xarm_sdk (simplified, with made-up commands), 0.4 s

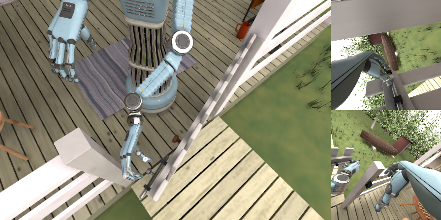R 589 -3 1095, 0 0 -100, 100 0 0, 108, tips 16 23 126, 25 155 127, 7 155 127, -11 156 122, -28 156 103. L 799 229 816, 28 82 -50, -95 32 0, 49, tips 16 -56 128, 25 -122 127, 6 -121 127, -11 -123 122, -28 -126 106. Camera 889 317 1502, -45 -9 -89, -25 97 3
right.set_servo_cartesian([589.2, -3.1, 1094.5, -180.0, -0.2, 90.0])
right.set_gripper_position(850)
right.move_thumb(16.1, 22.8, 126.3)
right.move_index(24.9, 155.2, 127.3)
right.move_middle(6.5, 155.1, 127.3)
right.move_ring(-11.4, 155.8, 122.5)
right.move_little(-28.0, 155.9, 103.0)
left.set_servo_cartesian([798.5, 229.4, 816.2, 179.7, 60.0, -108.8])
left.set_gripper_position(384)
left.move_thumb(16.1, -56.2, 127.9)
left.move_index(24.8, -121.6, 127.4)
left.move_middle(6.3, -121.4, 127.2)
left.move_ring(-11.2, -122.6, 122.4)
left.move_little(-27.5, -125.5, 106.0)

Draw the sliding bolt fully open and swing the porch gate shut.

right.set_servo_cartesian([589.3, -3.5, 1094.5, -180.0, -0.2, 89.9])
left.set_servo_cartesian([801.9, 238.5, 810.1, 179.8, 59.9, -108.8])
left.set_gripper_position(292)
left.move_thumb(16.1, -60.2, 126.9)
left.move_index(24.8, -115.6, 127.4)
left.move_middle(6.3, -115.4, 127.3)
left.move_ring(-11.2, -116.4, 122.4)
left.move_little(-27.6, -119.2, 106.0)
